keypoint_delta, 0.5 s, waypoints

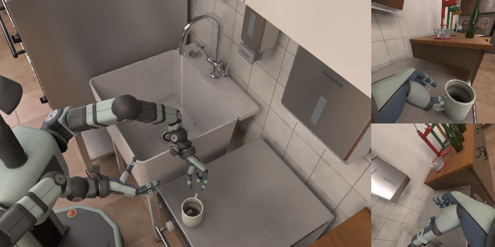R -113 863 542, 63 0 77, 71 40 -58, 81, tips 13 -10 103, 18 89 104, 3 90 105, -11 90 102. L 49 1102 627, -14 67 -72, -98 0 20, 16, tips 12 -19 105, 13 -59 105, 5 -37 63, -8 -34 56. Camera 1941, 1 76 65, 100 -1 0

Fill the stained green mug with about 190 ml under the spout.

R500500500 L500500500477500505523500496t500521500i500476497m499490516r500497513
